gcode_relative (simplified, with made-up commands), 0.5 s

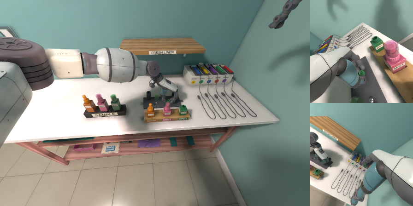R 556 -464 463, 0 0 -100, 100 0 0, 119, tips 21 -14 152, 30 130 154, 6 130 155. L 726 -148 33, 0 0 -100, 0 100 0, 21, tips 22 -38 152, 33 -79 154, 9 -79 154. Base. Head -5 45. Camera 227 -8 518, 70 -7 -71, -10 -100 0

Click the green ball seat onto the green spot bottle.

T2 G91 G1 X0.0 Y0.0 Z0.0 A0.0 B0.0 C0.0 S0.0
T2 M100 (thumb) 1.1 -13.6 -3.3
T2 M100 (index) -0.8 7.7 -2.1
T2 M100 (middle) -0.2 8.3 -2.1
